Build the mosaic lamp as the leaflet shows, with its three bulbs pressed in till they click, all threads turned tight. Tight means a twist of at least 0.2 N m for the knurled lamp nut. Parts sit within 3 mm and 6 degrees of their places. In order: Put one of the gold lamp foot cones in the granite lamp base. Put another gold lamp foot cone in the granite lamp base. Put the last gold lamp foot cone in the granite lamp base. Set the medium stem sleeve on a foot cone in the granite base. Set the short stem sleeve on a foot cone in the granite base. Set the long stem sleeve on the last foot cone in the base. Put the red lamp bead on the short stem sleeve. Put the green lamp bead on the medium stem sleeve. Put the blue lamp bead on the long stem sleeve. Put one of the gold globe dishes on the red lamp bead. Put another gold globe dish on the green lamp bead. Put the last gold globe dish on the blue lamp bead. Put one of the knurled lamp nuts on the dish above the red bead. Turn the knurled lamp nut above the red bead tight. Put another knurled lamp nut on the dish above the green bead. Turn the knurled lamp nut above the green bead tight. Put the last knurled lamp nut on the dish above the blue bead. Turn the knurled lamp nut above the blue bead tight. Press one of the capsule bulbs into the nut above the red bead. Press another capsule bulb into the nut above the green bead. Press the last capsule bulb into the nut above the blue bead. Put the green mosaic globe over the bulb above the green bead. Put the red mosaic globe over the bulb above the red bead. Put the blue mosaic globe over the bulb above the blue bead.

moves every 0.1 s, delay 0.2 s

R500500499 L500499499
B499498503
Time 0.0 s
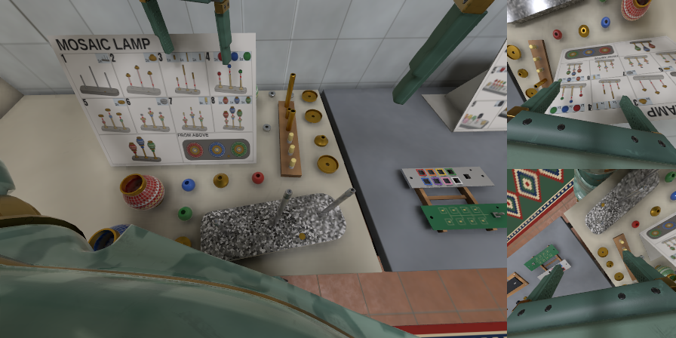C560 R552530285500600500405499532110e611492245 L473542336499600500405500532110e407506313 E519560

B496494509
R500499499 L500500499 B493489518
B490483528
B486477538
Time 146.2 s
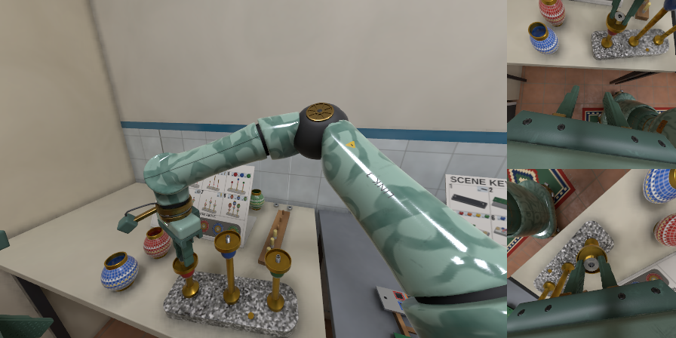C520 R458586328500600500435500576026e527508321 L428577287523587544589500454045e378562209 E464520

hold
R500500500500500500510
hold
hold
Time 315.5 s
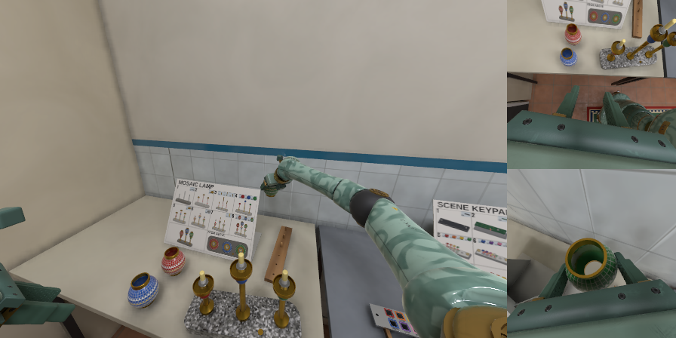C520 R520591438475569568594500534081e569557337 L421576297522587545589501454045e377560215 E464520

R500480499e496482497 L500481499e504480498
R500480499e496482497 L500481500e504480498
R501480499e495482497 L500481500e504481498
R500477499e495480497 L500478499e504479498
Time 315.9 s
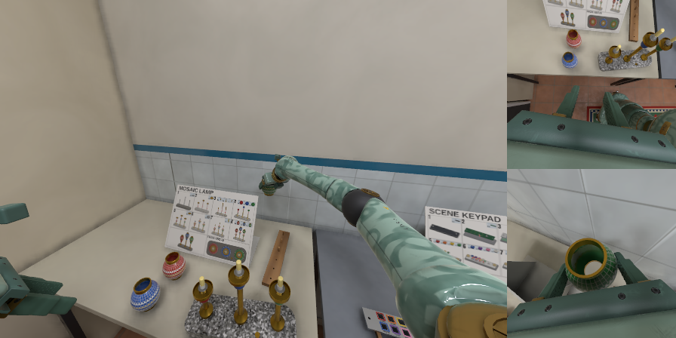C520 R518591440475569568594500534081e565558338 L419576300522587545589501454045e377559216 E464520

R500478499e494479497 L500478499e504478498
R500478500e494479497 L500478499e504477498
R500477500e494479498 L500478499e503477499
R500480499e495481498 L500481499e503480499
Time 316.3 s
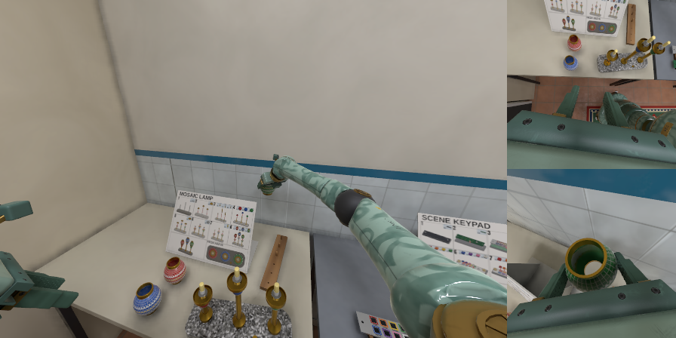C520 R516591443475569568594500534081e561559340 L417576302522587545589501454045e377560218 E464520

R500480499e495481498 L500481499e503481499
R500479499e494480498 L500479500e503480499
R501476500e494479498 L500477499e503477500
R500479499e494480498 L500479499e503479499
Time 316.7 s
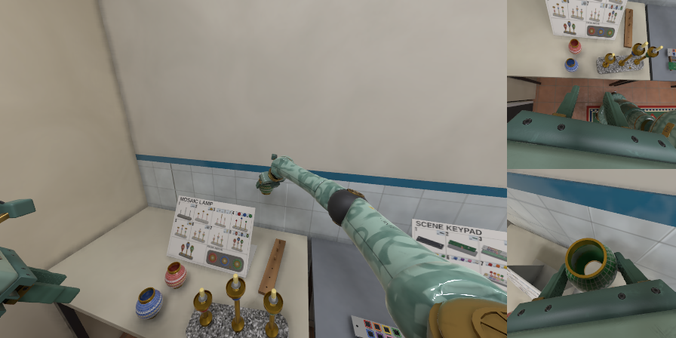C520 R515592444475569568594500534081e557559340 L416577304522587545589501454045e377560219 E464520

R500479499e494479498 L500480499e503479499
R500478500e494478498 L500479500499500499500e503478499
R500476500e494478498 L500477500e503477500
R500478499e494479498 L500478499500500500500e502479499
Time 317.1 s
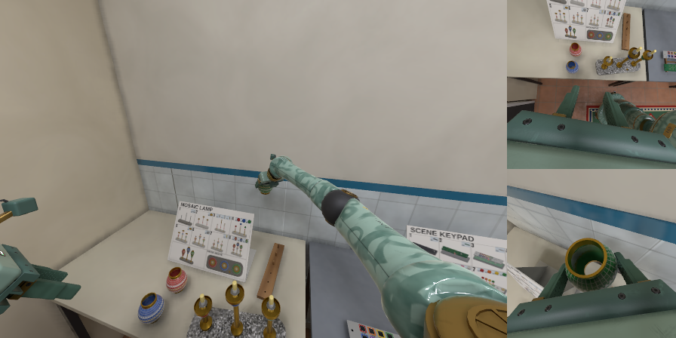C520 R514592446475569568594500534081e554559341 L414577306523587544589500454045e377560220 E464520

R501479499e494479498 L500479499e502479499
R500480499e494478498 L501480499e502479499
R500482499e494479498 L501483499e502481499
R500486499e495485499 L500487500e501486499
